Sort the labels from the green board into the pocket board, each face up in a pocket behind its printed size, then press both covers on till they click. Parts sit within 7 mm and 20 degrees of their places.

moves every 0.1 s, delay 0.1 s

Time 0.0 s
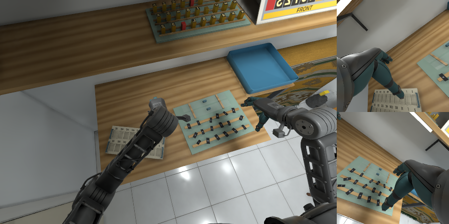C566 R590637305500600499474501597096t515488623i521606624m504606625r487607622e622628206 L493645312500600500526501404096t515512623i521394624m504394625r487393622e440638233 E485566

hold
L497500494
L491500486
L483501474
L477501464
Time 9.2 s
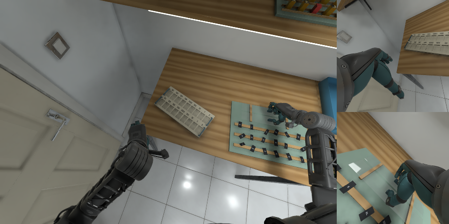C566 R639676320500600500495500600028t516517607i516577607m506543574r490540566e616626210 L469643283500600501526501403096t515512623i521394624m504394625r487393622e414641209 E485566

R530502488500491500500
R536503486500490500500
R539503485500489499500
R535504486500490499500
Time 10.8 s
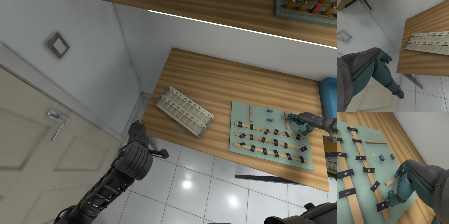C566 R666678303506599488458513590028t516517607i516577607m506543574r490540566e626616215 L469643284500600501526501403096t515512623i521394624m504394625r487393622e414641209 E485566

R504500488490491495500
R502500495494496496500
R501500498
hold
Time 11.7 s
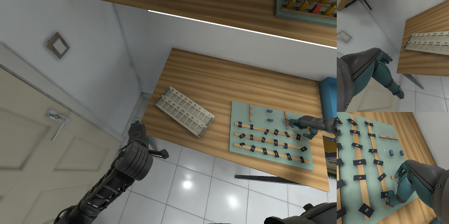C566 R667677298513597479450525583028t516517607i516577607m506543574r490540566e629612215 L469643284500600501526501403096t515512623i521394624m504394625r487393622e414641209 E485566

R478492490505514503500
R470494487506519502500
R462496485506524502500
R457498483506528502500
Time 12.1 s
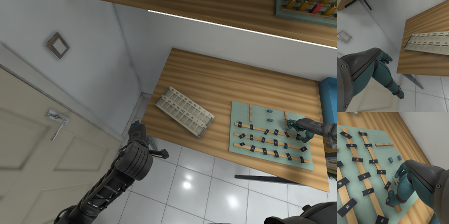C566 R657675294506598484469517594028t516517607i516577607m506543574r490540566e624616204 L469643283500600500526501403096t515512623i521394624m504394625r487393622e414641209 E485566

R456502483506528502500
R458505485506526501500
R465507488506522501500
R473509490506518500500
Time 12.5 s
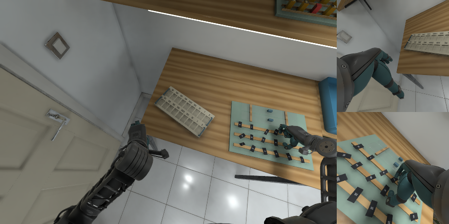C566 R638676287500600491508509599028t516517607i516577607m506543574r490540566e607623186 L469643283500600500526501403096t515512623i521394624m504394625r487393622e414641209 E485566

R483510494506511499500
R491509497505505499500
R497505499503502500500
hold
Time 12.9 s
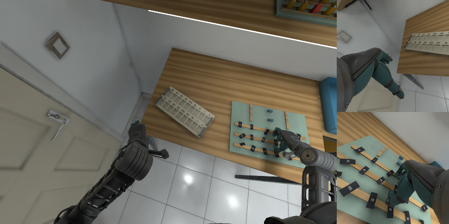C566 R632680285500600499523501597028t516517607i516577607m506543574r490540566e593628180 L469643284500600501526501403096t515512623i521394624m504394625r487393622e414641209 E485566

hold
hold
R504496504e511495501
R509492510e518495506
R517491519e521499516
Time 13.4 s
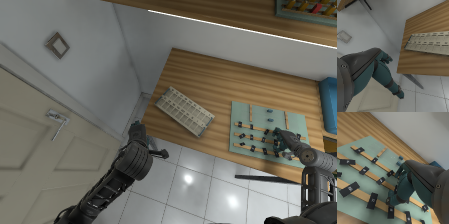C566 R633679286500600500523500597028t516517607i516577607m506543574r490540566e596627180 L469643283500600501526501403096t515512623i521394624m504394625r487393622e414641209 E485566

R522493527
R527495534
R530498536
R527499532
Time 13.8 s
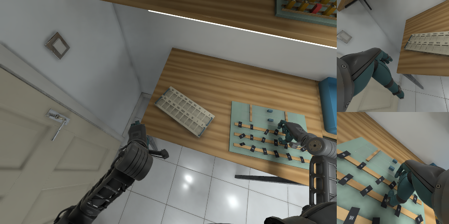C566 R643676299499600500523500597028t516517607i516577607m506543574r490540566e607628194 L469643283500600501526501403096t515512623i521394624m504394625r487393622e414641209 E485566

R521500525
R514501517
R509501510
R505501505
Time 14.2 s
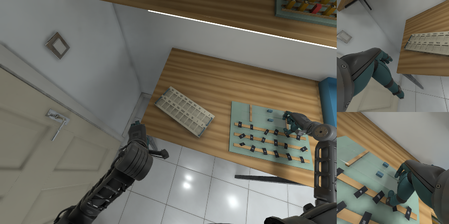C566 R651676308499600500523500597028t516517607i516577607m506543574r490540566e612627202 L469643284500600501526501403096t515512623i521394624m504394625r487393622e414641209 E485566

hold
R500500500
hold
R499499499t500499500i500501500
R495495495500501499500
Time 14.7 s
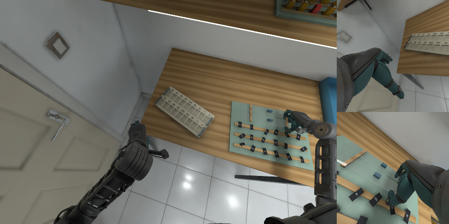C566 R652676309500600500523500597028t516517607i516577607m506543574r490540566e612627203 L469643283500600501526501403096t515512623i521394624m504394625r487393622e414641209 E485566

R488491491500503500500
R478491484500505500500
R469492478500507500500
R460495471500509500500
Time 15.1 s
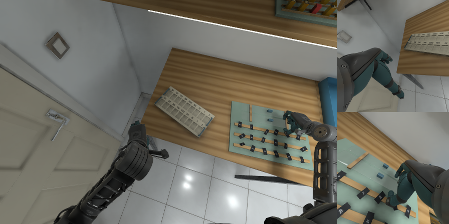C566 R647673305500600500527500596029t516516607i516578607m506543574r490540566e609628198 L469643284500600501526501403096t515512623i521394624m504394625r487393622e414641209 E485566

R454497467500510501500
R452499465500511501500e473491458
R453501465500511500500e480482456
R456504466500510500500e469488463
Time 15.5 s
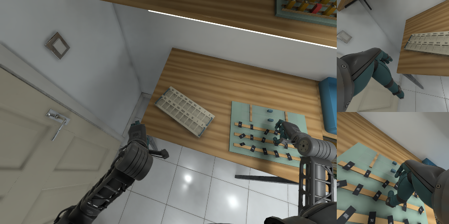C566 R628672292500600500541500591029t516516607i516578607m506543574r490540566e595629183 L469643284499600500526501403096t515512623i521394624m504394625r487393622e415641209 E485566

R457508470500509501500e457495471
R464512476500508501500e469491477
R475514482500506501500e488487482
R486513489499503500500e500489489
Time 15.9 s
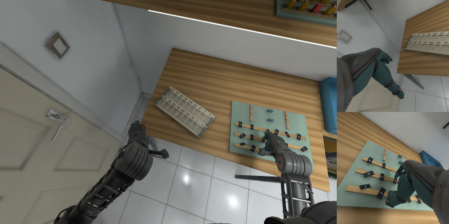C566 R609676278500600500554500584029t516516607i516578607m506543574r490540566e580623167 L469643284500600501526501403096t515512623i521394624m504394625r487393622e415641209 E485566

R492511495e503494495
R497507499500501501500e503497498
hold
R500500500500500500500
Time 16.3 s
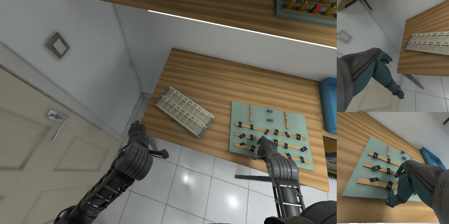C566 R606679276500600500556500583029t516516607i516578607m506543574r490540566e581621166 L469643283500600501526501403096t515512623i521394624m504394625r487393622e414641209 E485566

hold
hold
R501507500500501500500
R500513501499502500500
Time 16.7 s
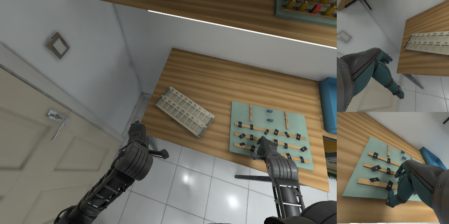C566 R606680276500600500556500583029t516516607i516578607m506543574r490540566e581621166 L469643283500600501526501403096t515512623i521394624m504394625r487393622e414641209 E485566

R499514501e499505504
R499512501e505501502
R501509500e509498501
R500505501e509497500
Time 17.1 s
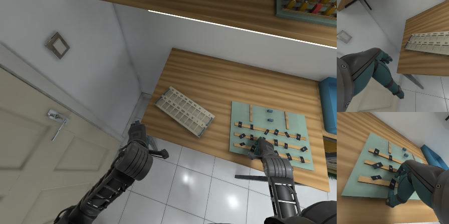C566 R606685276500600499558501582029t516516607i516578607m506543574r490540566e581623167 L469643283500600501526501403096t515512623i521394624m504394625r487393622e414641209 E485566

R500503500e506498500
R500501500e502499500
hold
hold
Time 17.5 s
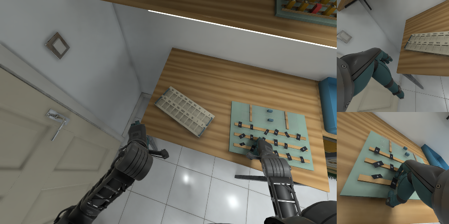C566 R606686276500600499558500582029t516516607i516578607m506543574r490540566e583622167 L469643283500600501526501403096t515512623i521394624m504394625r487393622e414641209 E485566

R500501500
R500502500
hold
hold
hold
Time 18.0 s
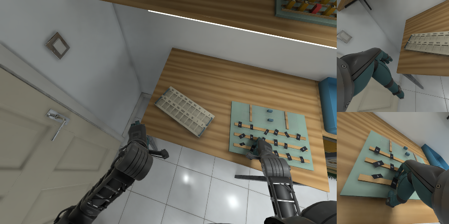C566 R606687276500600499558501582029t516516607i516578607m506543574r490540566e583622167 L469643283500600501526501403096t515512623i521394624m504394625r487393622e414641209 E485566

R500501500
R500502500
R500502500
hold
hold
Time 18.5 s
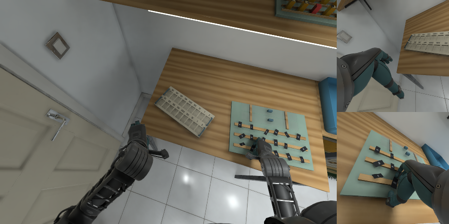C566 R606688276500600499558501582029t516516607i516578607m506543574r490540566e583622168 L469643283500600501526501403096t515512623i521394624m504394625r487393622e414641209 E485566

hold
R500501500
R500502500
R500502500
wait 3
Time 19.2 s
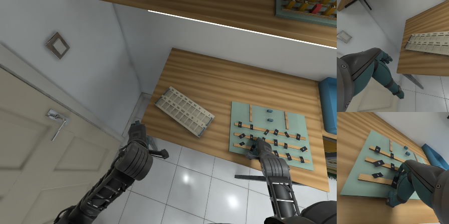C566 R606688276500600499558501582029t516516607i516578607m506543574r490540566e583622168 L469643284500600501526501403096t515512623i521394624m504394625r487393622e414641209 E485566

hold
hold
hold
R501498501
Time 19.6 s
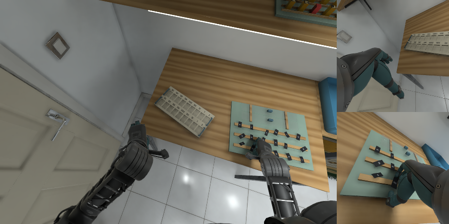C566 R606688276500600499558501582029t516516607i516578607m506543574r490540566e583622168 L469644283500600501526501403096t515512623i521394624m504394625r487393622e414641209 E485566

R502495501
R502495501
hold
hold
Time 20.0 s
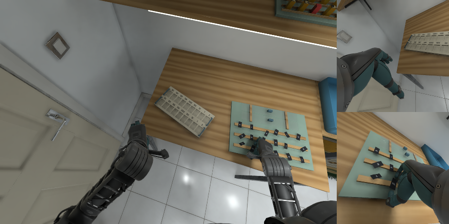C566 R607686277500600499558501582029t516516607i516578607m506543574r490540566e583622168 L469643283500600501526501403096t515512623i521394624m504394625r487393622e414641209 E485566

hold
Rt500505499i500495500
hold
Rt501505500i501495500
Rt501503500i501495500
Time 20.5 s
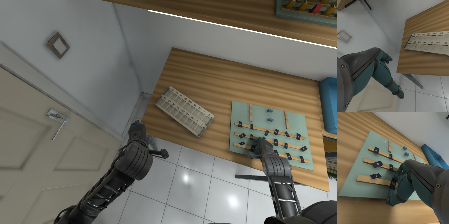C566 R607686277500600499558500582024t516520606i516575607m506543574r490540566e583622168 L469643283500600501526501403096t515512623i521394624m504394625r487393622e414641209 E485566

Ri501495500
Ri500495500
Rt500501500i500495500
Rt499500500i500498500
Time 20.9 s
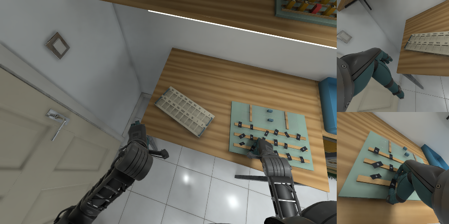C566 R607686277500600499558500582019t517522606i517569607m506543574r490540566e583622168 L469643284500600501526501403096t515512623i521394624m504394625r487393622e414641209 E485566

R500500500t500503499i501497499m500500497r500500498
Ri501496498r500500497
Rt500505499i501494498m500500497
Rm500500497r500500497
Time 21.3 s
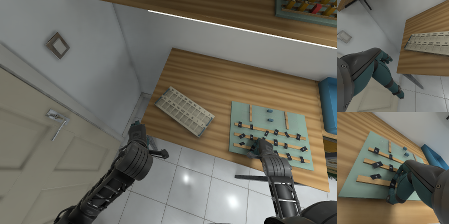C566 R607686277500600499558501582019t517522607i517569608m506543572r490540564e583622168 L469643283500600501526501403096t515512623i521394624m504394625r487393622e414641209 E485566

Rm500500497r500500497
Rm500500497
Rm500500497r500500497
R500498500
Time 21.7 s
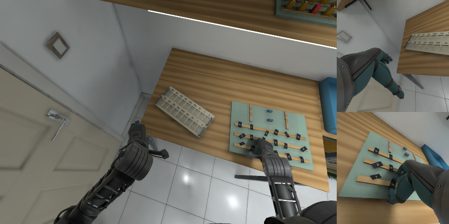C566 R607686277500600499558501582018t517522607i517569608m506543568r490540561e583622168 L469643283500600501526501403096t515512623i521394624m504394625r487393622e414641209 E485566

R500492500m500500497r500501497
R497484502500499500500
R491477504500497500500
R479474510500491500500m500501498r500501499e515496502
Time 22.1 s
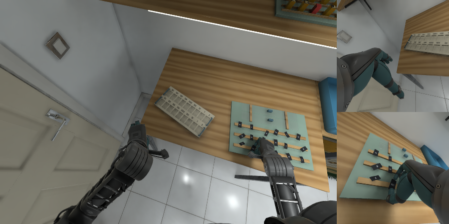C566 R606683277500600499557501582018t517522607i517569608m506543565r490541557e584621167 L469643283500600501526501403096t515512623i521394624m504394625r487393622e414641209 E485566

R464475517500484500500e535492510
R452481523500478500500e539498519
R445490526500473500500m500501499r500501499e531507528
R442496527500468500500e530511536
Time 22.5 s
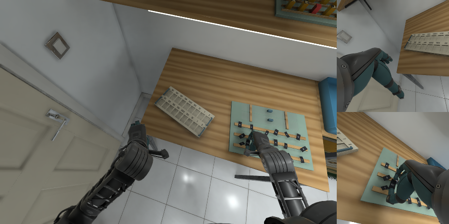C566 R592673284501600499538500592019t517522607i517569608m506544563r490542557e595620171 L469644284500600501526501403096t515512623i521394624m504394625r487393622e414641209 E485566

R443499527501465500500e536508544
R448500526501464501500e539504551
R452500523500463501500
R456500521500463501500
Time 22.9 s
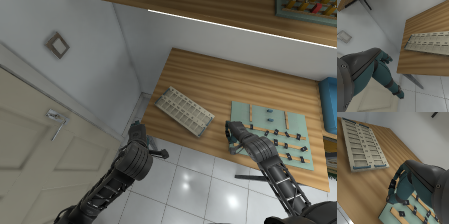C566 R568672296501600500490500599019t517522607i517569608m506545562r490543556e610623190 L469643283500600501526501403096t515512623i521394624m504394625r487393622e414641209 E485566

R460500519500463500500
R463500518500463500500
R465500517500463501500
R468500517500464501500e506490561
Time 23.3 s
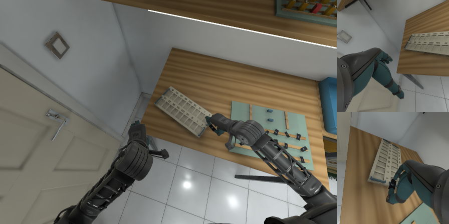C566 R550672304502600500439501579019t517522607i517569608m506545562r490543556e623620217 L469643283500600501526501403096t515512623i521394624m504394625r487393622e414641209 E485566

R469500517500464501500e495497555
R470500516499463501500e485504551
R471500515499463501500
R471500515500464501500
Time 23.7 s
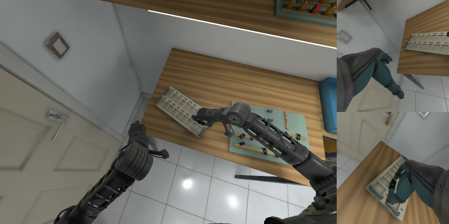C566 R536672312501600500404501530019t517522607i517569608m506545562r490543556e620619246 L469643284499600501526501403096t515512623i521394624m504394625r487393622e414641209 E485566

R471500514501464500500
R472500514500463500500
R473502514500463500500
R474503513500464500500
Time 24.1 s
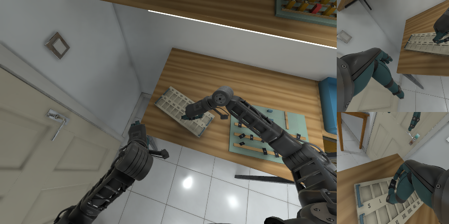C566 R525672317500600500402500483019t517522607i517569608m506545562r490543556e608623260 L469643283499600501526501403096t515512623i521394624m504394625r487393622e414641209 E485566

R475504512500466500500
R478505511500470500500
R482507509501475500500e467493525
R488508506501482500500
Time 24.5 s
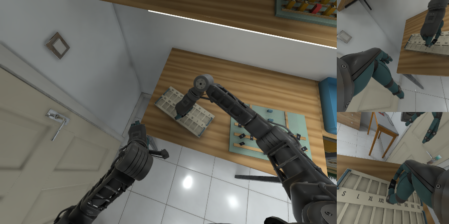C566 R513674323500600499425499434019t517522607i517569608m506545562r490543556e586622278 L469643284499600501526501403096t515512623i521394624m504394625r487393622e414641209 E485566

R493507504500489500500
R496506502500494500500
R498503501
hold
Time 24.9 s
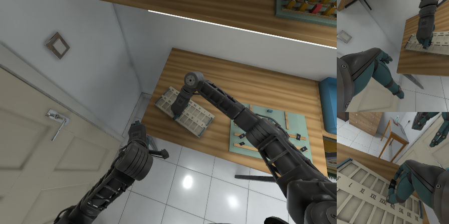C566 R510677324500600500436500423019t517522607i517569608m506545562r490543556e581621280 L469643284500600501526501403096t515512623i521394624m504394625r487393622e414641209 E485566

hold
R501506503500499500500
R501512505500498500500
R501514505500498500500
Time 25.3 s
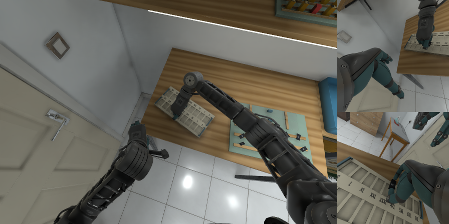C566 R510679325500600500437500422019t517522607i517569608m506545562r490543556e580621281 L469643283500600501526501403096t515512623i521394624m504394625r487393622e414641209 E485566

R500513503
R500512502
R500510500
R500506500
